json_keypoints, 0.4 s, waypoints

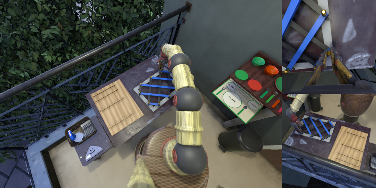R 818 69 678, 0 0 -100, 76 65 0, 14. Base. Camera 43 199 1682, 42 4 -91, 10 -99 0
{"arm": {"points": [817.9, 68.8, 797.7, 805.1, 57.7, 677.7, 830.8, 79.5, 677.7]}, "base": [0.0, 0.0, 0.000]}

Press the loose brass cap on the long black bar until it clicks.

{"arm": {"points": [818.0, 68.3, 791.6, 801.3, 54.1, 671.6, 834.7, 82.4, 671.6]}, "base": [-0.1, 0.0, 0.000]}
